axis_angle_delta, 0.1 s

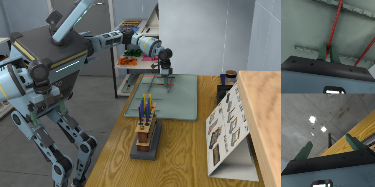R 379 -329 233, 0 0 -100, 25 97 0, 110. L 461 574 21, 0 0 -100, -34 94 0, 15. Base. Camera 1217 -954 804, -48 76 -45, 86 51 -5

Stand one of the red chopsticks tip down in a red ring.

left position: 0.0 0.0 0.0; gripper: 0.0
